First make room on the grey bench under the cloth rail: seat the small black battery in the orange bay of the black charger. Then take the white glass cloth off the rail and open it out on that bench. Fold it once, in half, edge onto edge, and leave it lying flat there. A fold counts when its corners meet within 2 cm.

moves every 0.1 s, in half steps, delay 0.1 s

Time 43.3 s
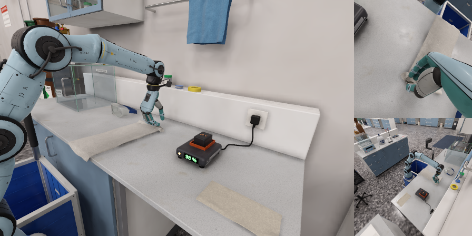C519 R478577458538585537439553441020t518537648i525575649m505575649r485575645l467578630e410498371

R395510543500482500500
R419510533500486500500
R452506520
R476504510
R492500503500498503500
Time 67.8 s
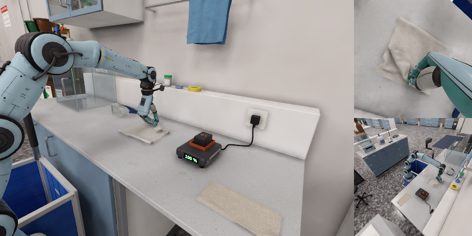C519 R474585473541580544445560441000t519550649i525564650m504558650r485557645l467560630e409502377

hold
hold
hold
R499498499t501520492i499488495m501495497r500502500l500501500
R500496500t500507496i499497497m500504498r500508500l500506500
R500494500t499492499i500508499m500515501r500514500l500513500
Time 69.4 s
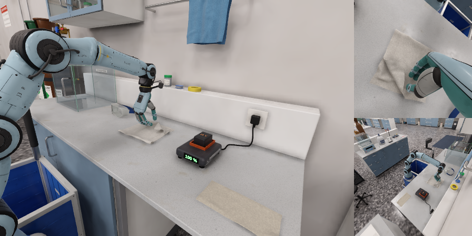C519 R469581465536585539442553438020t518537648i525575649m505575649r485575645l467578630e407500374

R473504456
R482502470
R490500484
hold
hold
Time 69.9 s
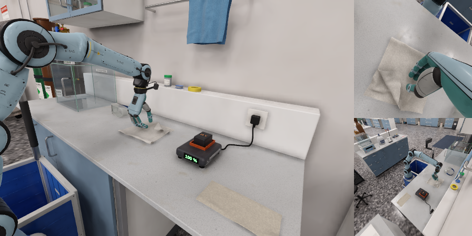C519 R465582458536585539442553438020t518537648i525575649m505575649r485575645l467578630e403496366

hold
R501500493499510499500
R501500487497520500500
R503502480496534499500
R504504476496542499500
R504504473496548496500
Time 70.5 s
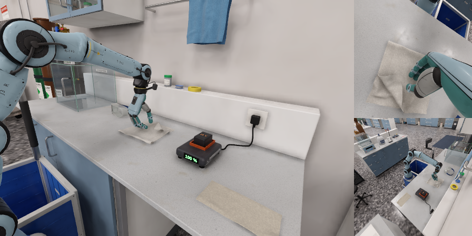C519 R465582456540585535437553443020t518537648i525575649m505575649r485575645l467578630e403496366

R506504472496548496500
R504504473496546499500
R507504476496540499500
R514510483497528500500
R523514491499516499500
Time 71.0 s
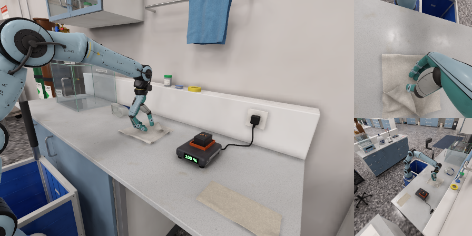C519 R467583449550585516422553466020t518537648i525575649m505575649r485575645l467578630e403496365

R535514501
R545508508
R554502514
R557498517
R558500518
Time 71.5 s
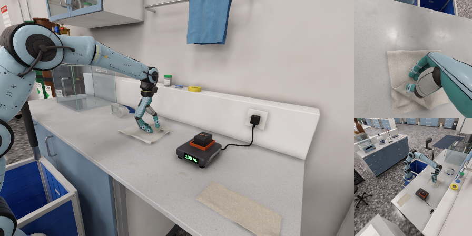C519 R474585450551585513421553470020t518537648i525575649m505575649r485575645l467578630e407498368

R559498520
R561498518
R562498520
R561498518
R562498520
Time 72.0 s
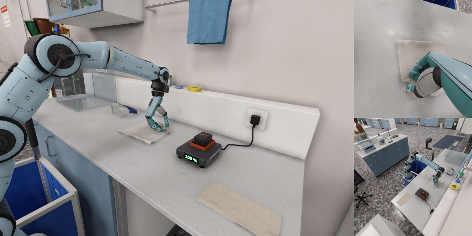C519 R486584453551585513420553470020t518537648i525575649m505575649r485575645l467578630e415503374

R562496520
R565496520
R564498521
R562496520
R552482515
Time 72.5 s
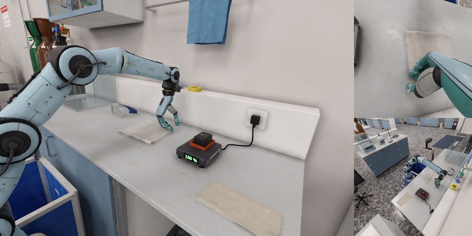C519 R499584458551585513420552470020t518537648i525575649m505575649r485575645l467578630e424509381

R537464511
R513444504500496500500
R486430497500492500500
R450426487500484500500
R421426480501478499500
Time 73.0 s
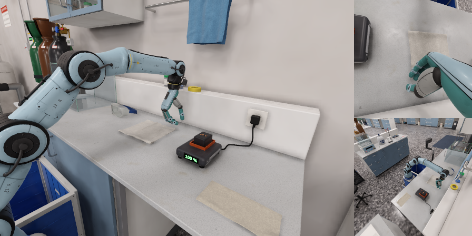C519 R505575459551585514421552468020t518537648i525575649m505575649r485575645l467578630e428512383

R400426476500472497500
R397432473500472500500
R409442477499474501500
R431456482499482501500
R458474489499488501500
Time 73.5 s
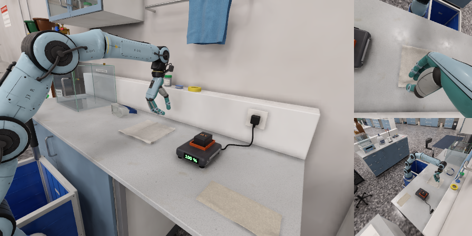C519 R488562456548584523428553455020t518537648i525575649m505575649r485575645l467578630e414501373

hold
hold
hold
hold
R489488486t500496500i500503500m500504500r500504500l500504500
R477476469t500493500i500507500m500507500r500508500l500507500
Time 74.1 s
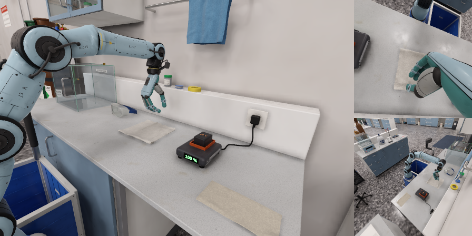C519 R482558454546585525430553451020t518537648i525575649m505575649r485575645l467578630e411499371

R460458446t500490500i500510500m500510500r500510500l500510500
R450448434t500489500i500511500m500511500r500511500l500511500
R443440424t500488500i500511500m500511500r500511500l500511500
R440438421t500488500i500511500m500511500r500511500l501510500
R440440421t500488500i500511500m500511500r500511500l501510500
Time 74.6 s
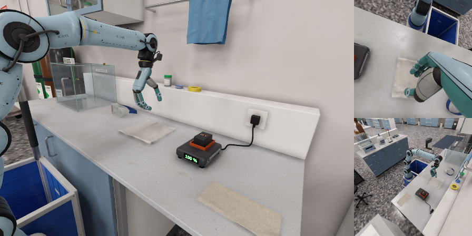C519 R475550444547585526431553451047t518523648i525588649m505588649r485589645l467592630e403493361

R442442425l500507499
R452452438
R463464452
R479480473l500501500
hold
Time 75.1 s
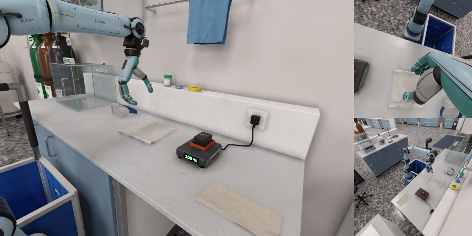C519 R463539429547585526431553451070t518512648i525599649m505599649r485600645l467602630e393488346

hold
hold
hold
hold
hold
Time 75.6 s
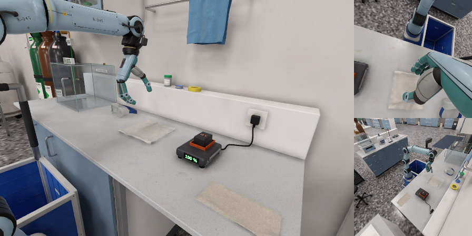C519 R463538428546585525430553451070t518511648i525599649m505599649r485600645l467603630e392488345

hold
hold
hold
hold
hold
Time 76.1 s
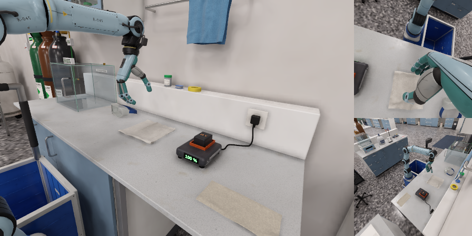C519 R463538428546585525430553451070t518511648i525599649m505599649r485600645l467603630e392488345

done
